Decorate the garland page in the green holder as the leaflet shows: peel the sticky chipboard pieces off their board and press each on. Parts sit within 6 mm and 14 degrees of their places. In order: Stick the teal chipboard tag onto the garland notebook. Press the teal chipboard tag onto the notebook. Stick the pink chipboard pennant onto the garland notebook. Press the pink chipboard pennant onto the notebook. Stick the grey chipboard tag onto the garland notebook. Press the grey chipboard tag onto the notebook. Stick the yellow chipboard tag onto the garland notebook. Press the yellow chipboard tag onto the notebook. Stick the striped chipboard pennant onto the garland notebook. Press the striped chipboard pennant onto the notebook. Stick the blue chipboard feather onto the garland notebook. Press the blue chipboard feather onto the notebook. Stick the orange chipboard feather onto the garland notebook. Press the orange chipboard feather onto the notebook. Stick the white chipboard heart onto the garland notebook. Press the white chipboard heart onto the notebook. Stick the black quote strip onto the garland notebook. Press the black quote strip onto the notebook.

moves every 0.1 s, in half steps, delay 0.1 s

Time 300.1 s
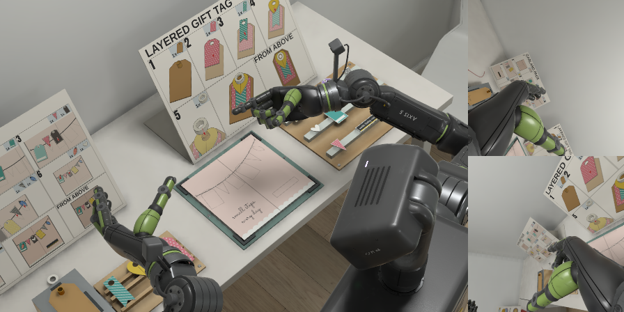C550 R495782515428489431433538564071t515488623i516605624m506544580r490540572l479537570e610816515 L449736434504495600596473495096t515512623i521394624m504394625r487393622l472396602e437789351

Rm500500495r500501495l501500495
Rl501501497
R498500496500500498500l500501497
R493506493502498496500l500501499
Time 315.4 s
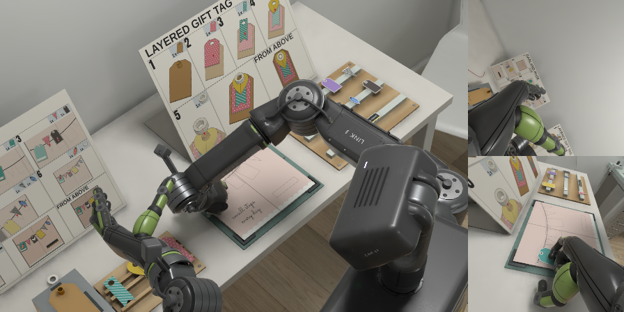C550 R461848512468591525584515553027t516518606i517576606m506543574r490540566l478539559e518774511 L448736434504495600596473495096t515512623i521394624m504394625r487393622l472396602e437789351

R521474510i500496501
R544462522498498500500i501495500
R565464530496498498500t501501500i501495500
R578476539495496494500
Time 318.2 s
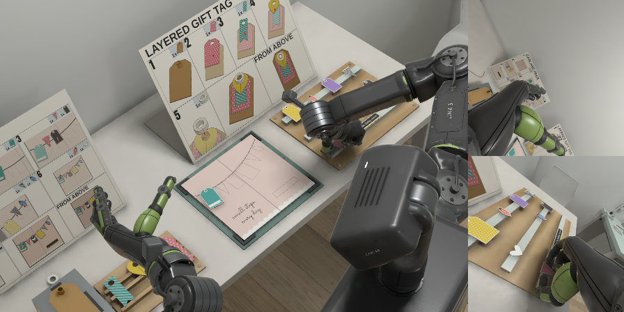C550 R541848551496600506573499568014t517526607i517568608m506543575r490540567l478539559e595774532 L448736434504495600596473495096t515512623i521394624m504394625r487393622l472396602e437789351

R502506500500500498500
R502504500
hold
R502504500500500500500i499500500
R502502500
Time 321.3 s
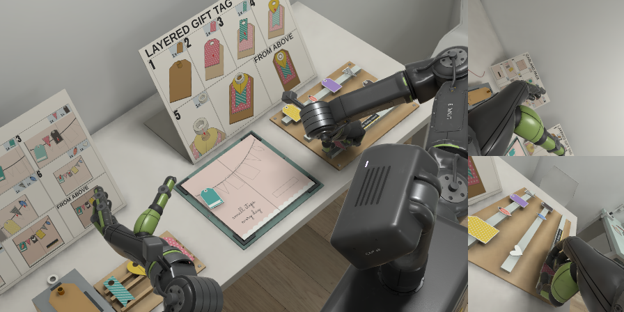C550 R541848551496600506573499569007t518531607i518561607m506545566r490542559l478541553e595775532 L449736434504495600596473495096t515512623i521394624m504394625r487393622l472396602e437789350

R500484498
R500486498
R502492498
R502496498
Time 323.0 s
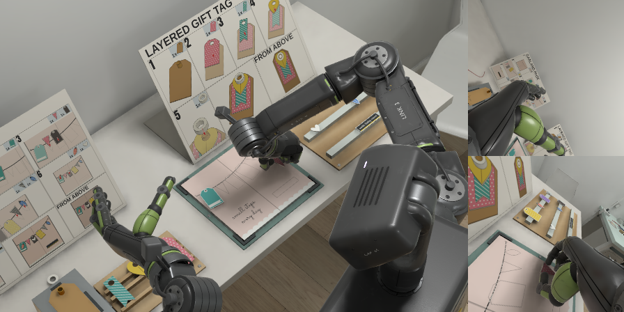C550 R503844535497600506575498566006t518531607i518561608m506545566r490542559l478541553e554770532 L448736434504495600596473495096t515512623i521394624m504394625r487393622l472396602e437789351

R410498462500502500500e406496457
R418502465e417486454
R429502469
R443506475500500502500
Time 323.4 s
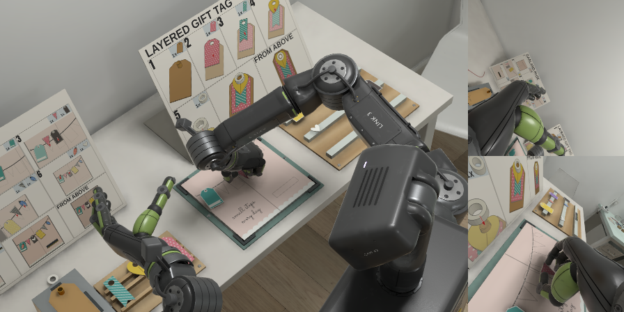C550 R483844527497600506576498565006t518531607i518561608m506545566r490542559l478541553e533769523 L448736434504495600596473495096t515512623i521394624m504394625r487393622l472396602e437789351

R458508482
R479504490
R496500496
hold
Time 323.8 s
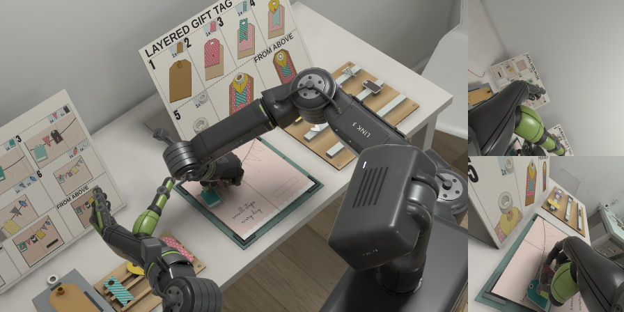C550 R473846523497600506576498565006t518531607i518561608m506545566r490542559l478541553e524772517 L448736434504495600596473495096t515512623i521394624m504394625r487393622l472396602e437789351

hold
hold
hold
R504498502
R504498504
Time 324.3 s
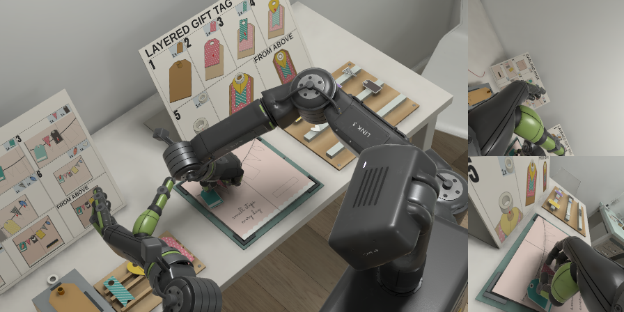C550 R473846523497600506576499565006t518531607i518561608m506545566r490542559l478541553e525772517 L448736434504495600596473495096t515512623i521394624m504394625r487393622l472396602e437789351

hold
hold
hold
R504504500493496507500
R504512500487494513500
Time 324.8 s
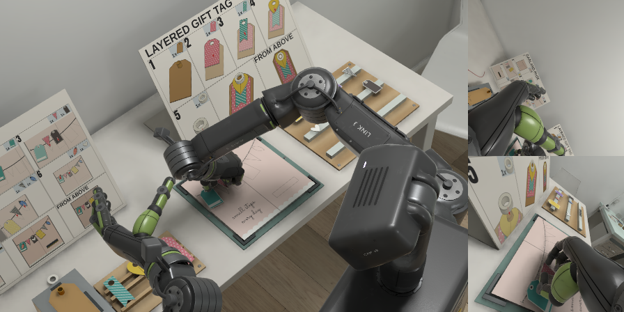C550 R473846524497600506576499565006t518531607i518561608m506545566r490542559l478541553e525772517 L448736434504495600596473495096t515512623i521394624m504394625r487393622l472396602e437789351

R504514502491496511500
R504512500495498507500
R502506498
hold
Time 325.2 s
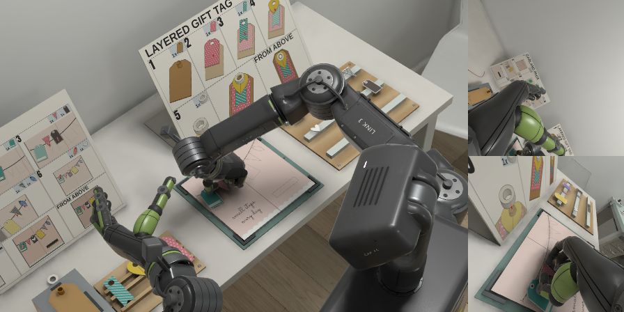C550 R473849523489599499574509567006t518531607i518561608m506545566r490542559l478541553e529773520 L448736434504495600596473495096t515512623i521394624m504394625r487393622l472396602e437789351

hold
hold
Ri500497499
Rt500501500i500499500
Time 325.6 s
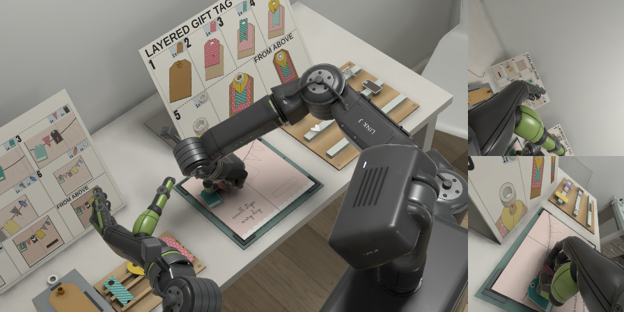C550 R473849523489599499574509567006t518531607i518561608m506545566r490542559l478541553e529773520 L448736434504495600596473495096t515512623i521394624m504394625r487393622l472396602e437789351

Rt500499500i500501500
Rt500497501i500503500
hold
Rt500498500
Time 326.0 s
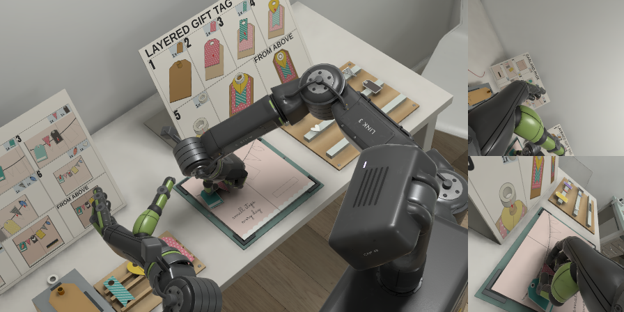C550 R473849523489599499574509567009t518530607i518563608m506545566r490542559l478541553e529773520 L448736434504495600596473495096t515512623i521394624m504394625r487393622l472396602e437789351

Rm500499503r500500502l500499502
Rt500500499m500499505r500500503l500499504
Rm500500506r500500504
Rm500500505r499500503
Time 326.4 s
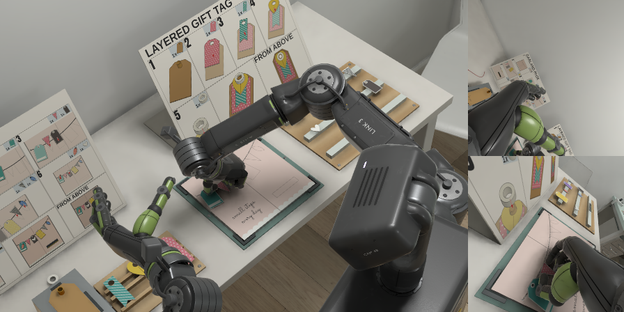C550 R473849523489599499574509567010t518529606i518564608m506544570r490541561l478540556e529773520 L448736434504495600596473495096t515512623i521394624m504394625r487393622l472396602e437789351

Rr500500502l500500502
Rr500500502
Rm500500501
Rt499496500i499504499
Rr500499501l501499501
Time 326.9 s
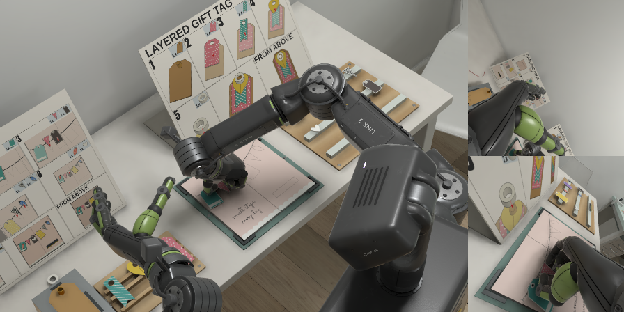C550 R473849523489599499574509567010t518529606i518564608m506543574r490541564l478540558e529773520 L448736434504495600596473495096t515512623i521394624m504394625r487393622l472396602e437789351

Ri499503500
Rr500499501
hold
R502496500
hold
R502496500
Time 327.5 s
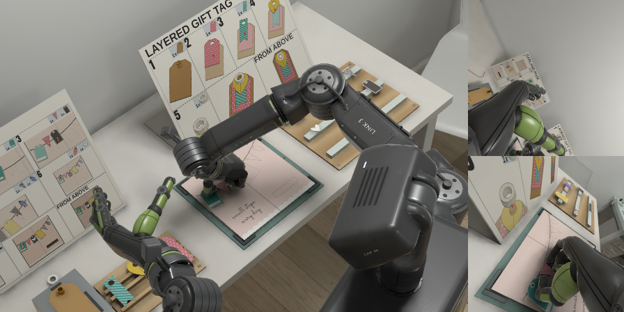C550 R473849523489599499574509567016t517525606i517568608m506544574r490540566l479539559e529773520 L448736434504495600596473495096t515512623i521394624m504394625r487393622l472396602e437789351

hold
hold
R498486496498500502500
R495478490498502504500
R488486481495504507500
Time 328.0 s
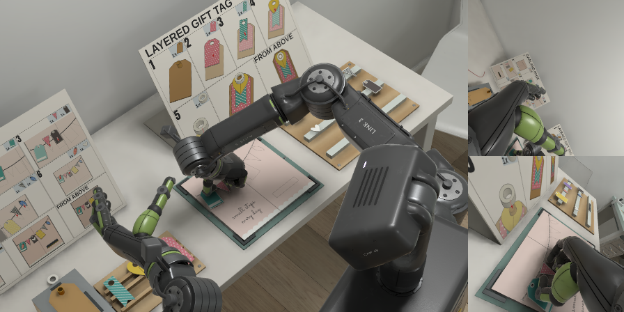C550 R473848523488599498574510567016t517525606i517568608m506544574r490540566l479539559e529772521 L448736434504495600596473495096t515512623i521394624m504394625r487393622l472396602e437789351

R484502475493506507500
R488514483494504505500
R497520492
R502512498500500502500
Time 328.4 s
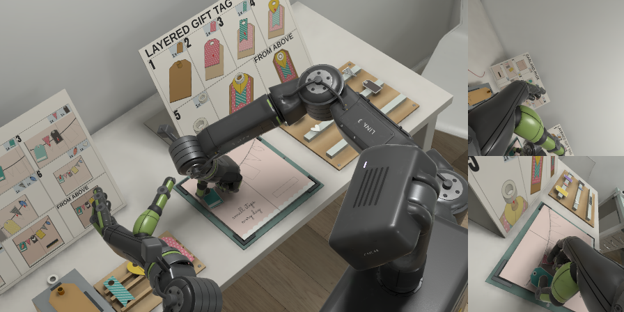C550 R470848519484599495575515564016t517525606i517568608m506544574r490540566l479539559e528773520 L448736434504495600596473495096t515512623i521394624m504394625r487393622l472396602e437789351

R502508498i500501501
hold
hold
R511492507t500496500i499507502
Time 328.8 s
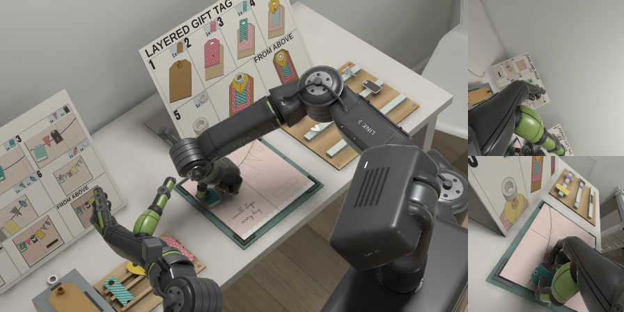C550 R470849519483599496575515564015t517525606i518568606m506544574r490540566l479539559e528773520 L448736434504495600596473495096t515512623i521394624m504394625r487393622l472396602e437789351

R524476516i499508502
R541464532i499506501
R558460545i500501500
R571470554504500502500i500498499
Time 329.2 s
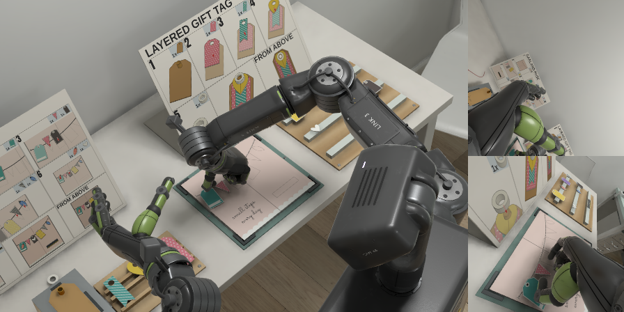C550 R476843524483598495575516564023t517521606i516575608m506544574r490540566l479539559e533770523 L448736434504495600596473495096t515512623i521394624m504394625r487393622l472396602e437789351

R576482559508500503500
R576492563510500503500i500499500
R578498563512502503500e581494525
R578498561513502505500e584496520
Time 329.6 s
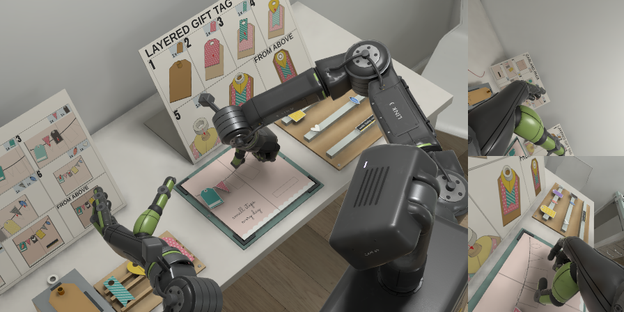C550 R492840537481598502575513565022t517521606i517573608m506544574r490540566l479539559e551767530 L448736434504495600596473495096t515512623i521394624m504394625r487393622l472396602e437789351

R578498561513500505500e586502516
R578500561512500503500e587506512
R578500561512500503500e585508506
R578498561513500505500
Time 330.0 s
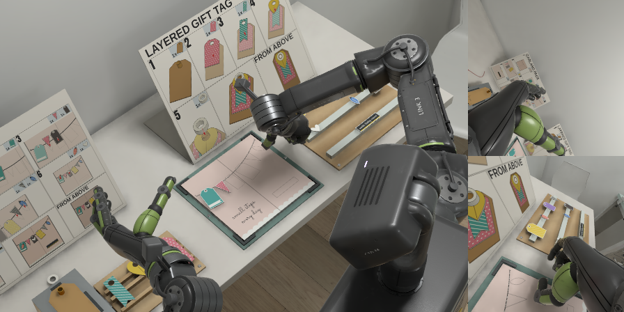C550 R509840551478597511575510566022t517521606i517573608m506544574r490540566l479539559e570768534 L449736434504495600596473495096t515512623i521394624m504394625r487393622l472396602e437789351

R578498561513500505500
R578498561513500505500
R576498559513500505500
R578498561513500505500
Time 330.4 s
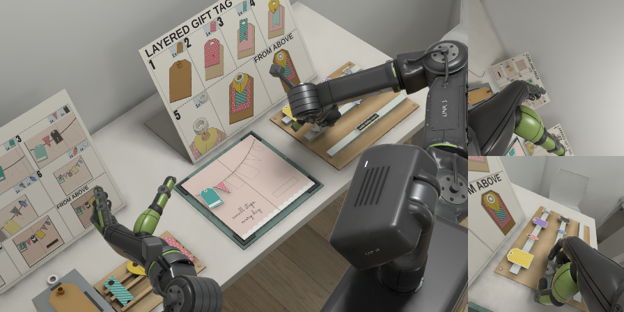C550 R527840566474595519574507567022t517521606i517573608m506544574r490540566l479539559e590771533 L449736434504495600596473495096t515512623i521394624m504394625r487393622l472396602e437789351

R578498561513500505500
R578498561513500505500
R576498561514500505500
R576500559512500503500
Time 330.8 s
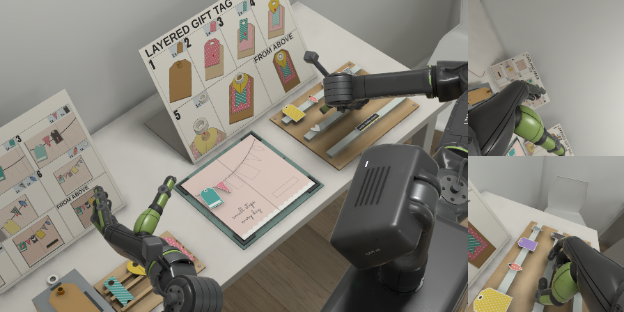C550 R544840580471592527574503568022t517521606i517573608m506544574r490540566l479539559e608777527 L449736434504495600596473495096t515512623i521394624m504394625r487393622l472396602e437789351

R576502559510500503500
R569506554
R561510547504500502500
R548510538
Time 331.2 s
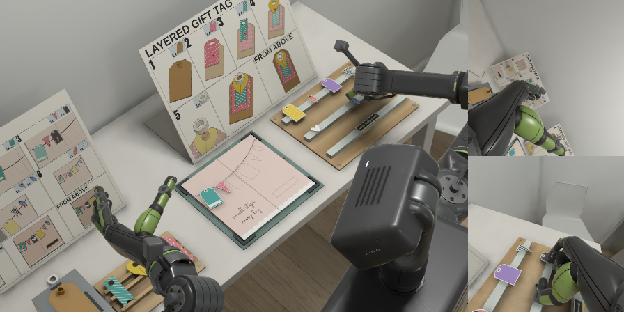C550 R560842593469589532573501568022t517521606i517573608m506544574r490540566l479539559e619782521 L449736434504495600596473495096t515512623i521394624m504394625r487393622l472396602e437789351

R535508527
R519504514
hold
hold
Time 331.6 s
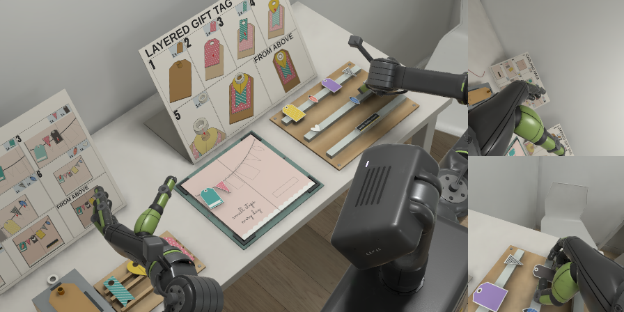C550 R567844598469589533573501568022t517521606i517573608m506544574r490540566l479539559e622783519 L449736434504495600596473495096t515512623i521394624m504394625r487393622l472396602e437789350

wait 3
R498496496
R495496494
hold
hold
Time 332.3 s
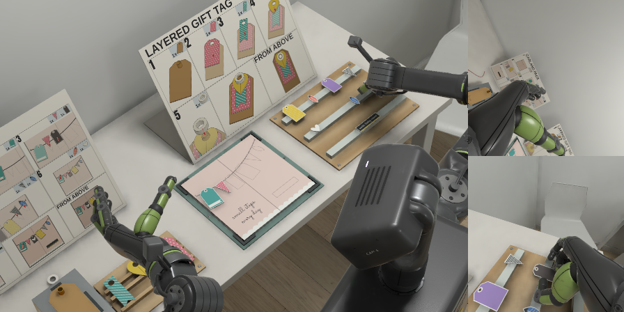C550 R566844598469589533573500568022t517521606i517573608m506544574r490540566l479539559e622783519 L449736434504495600596473495096t515512623i521394624m504394625r487393622l472396602e437789350

hold
R502508500500498500500
R504516500500496500500
R502518500
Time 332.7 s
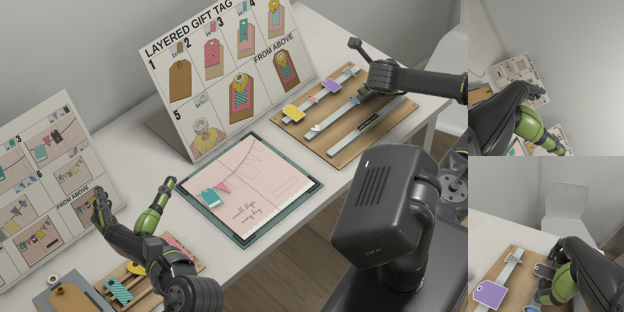C550 R566845598469589533573500569022t517521606i517573608m506544574r490540566l479539559e622783519 L449736434504495600596473495096t515512623i521394624m504394625r487393622l472396602e437789350

R500516498
R500508498
hold
hold
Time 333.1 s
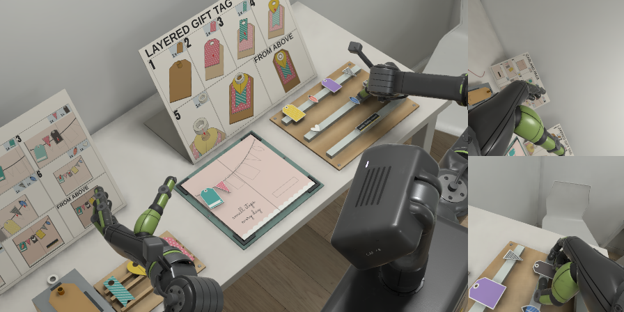C550 R567848598468589533572500569022t517521606i517573607m506544574r490540566l479539559e621782519 L449736434504495600596473495096t515512623i521394624m504394625r487393622l472396602e437789351

Rt499499500
hold
hold
R500500498t499500501
R500498498
Ri499500501
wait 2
Rt500505500i500495500
hold
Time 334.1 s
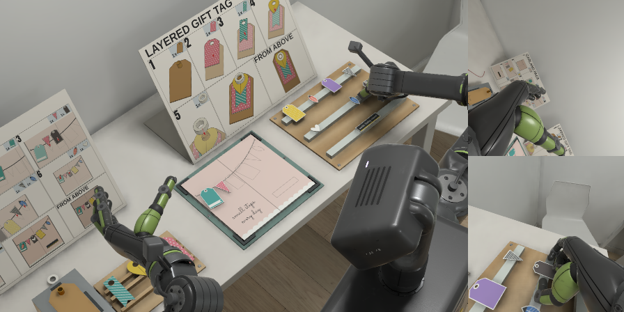C550 R567848598468589533572500569022t517521607i517573608m506544574r490540566l479539559e621782519 L449736434504495600596473495096t515512623i521394624m504394625r487393622l472396602e437789351

Ri501495500
Ri500495500
Rt500502500i501495500
Rt500502500i500495500
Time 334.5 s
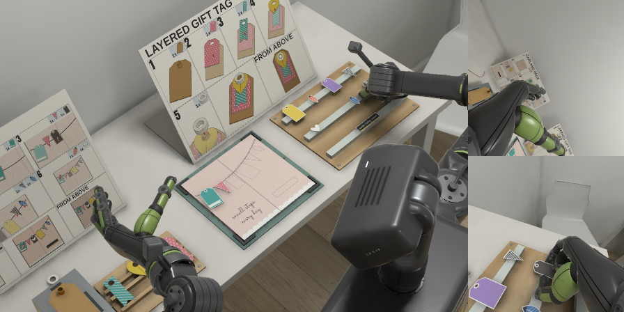C550 R566848598468589533572501569015t517525607i517567608m506544574r490540566l479539559e621782519 L449736434504495600596473495096t515512623i521394624m504394625r487393622l472396602e437789351

Rt500503500i500500499
Rt500504500i500501500
Rt500500499i500499500
Rt500501499i501495499m500500498r500500499l500500499
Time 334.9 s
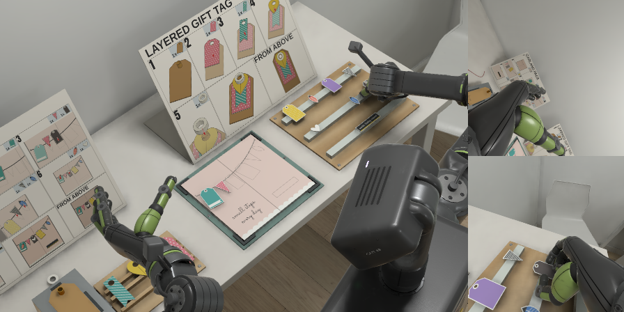C550 R567848598468589533572501569011t517528607i518565607m506544574r490540566l479539559e621782519 L449736434504495600596473495096t515512623i521394624m504394625r487393622l472396602e437789351

Rt500501499m500500497r500500497l500500497
Rt500503499m500500497
Rm500500497r500500497l501500497
Rm500500497r500500497l501501498
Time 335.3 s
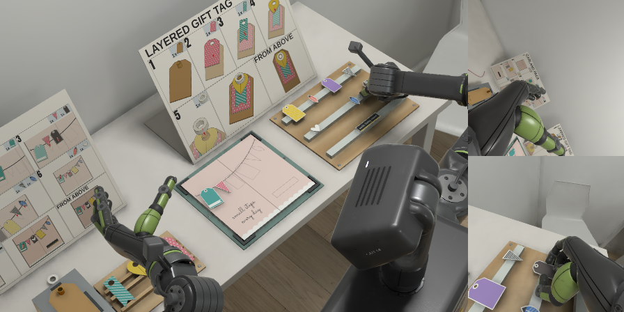C550 R567848598468589533572500569011t518528607i518564608m506544571r490540563l479539557e621782519 L449736434504495600596473495096t515512623i521394624m504394625r487393622l472396602e437789351

Rm500500497l501501498
Rm500500497r500501498l500501498
hold
R500498498m500501498r500501498l500501498
R500494498
R500490498
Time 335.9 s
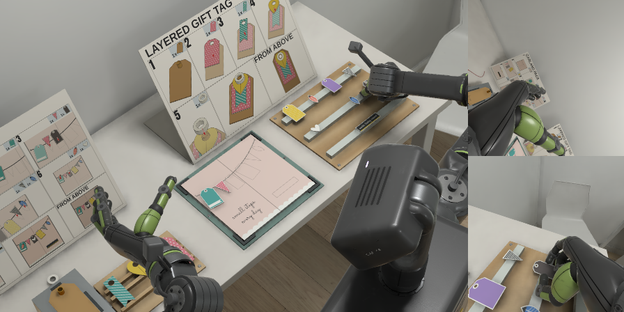C550 R567848598468589533572500569011t518528607i518564608m506544566r490541559l479541554e621782519 L449736434504495600596473495096t515512623i521394624m504394625r487393622l472396602e437789351

R498484498t500501499
R491478493i500496499m500499501r499500501l500499501
R482474484l500499502
R467474471m500499502
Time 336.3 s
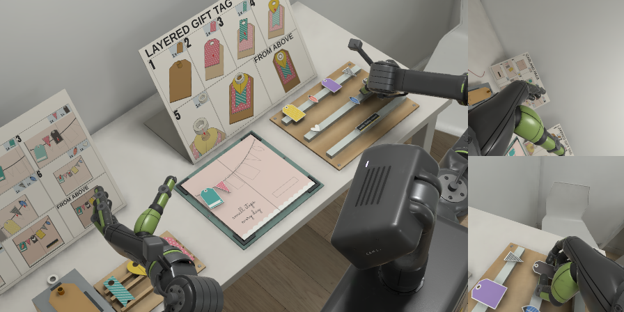C550 R566845597468589533572500569011t518528607i518564608m506544566r490541558l479541553e622782519 L449736434504495600596473495096t515512623i521394624m504394625r487393622l472396602e437789350

R452476458
R439484447
R430492440500498500500
R426496437
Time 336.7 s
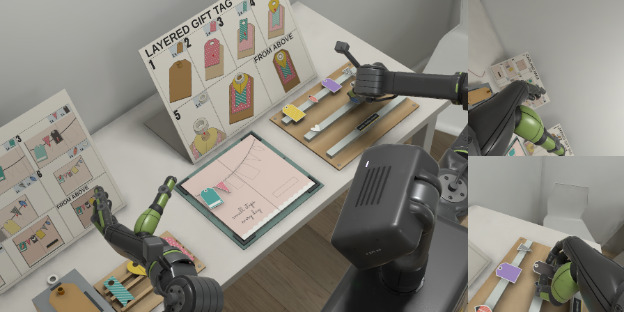C550 R556841589468589533572500569011t518528607i517564609m506543568r490541560l478540554e619781521 L449736434504495600596473495096t515512623i521394624m504394625r487393622l472396602e437789350

R426498437500498500500
R424500437
R424500435500498500500
R426500435498496500500
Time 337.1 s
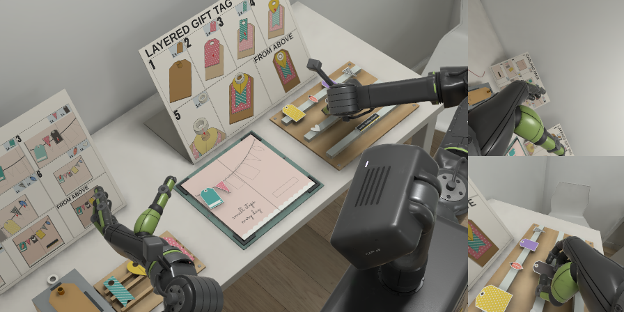C550 R539841575468589533571500570011t518528607i517564609m506543568r490541560l478540554e608779527 L449736434504495600596473495096t515512623i521394624m504394625r487393622l472396602e437789351

R426498435e424482523
R426498435500498500500e414480522
R426498437500498500500
R426500437
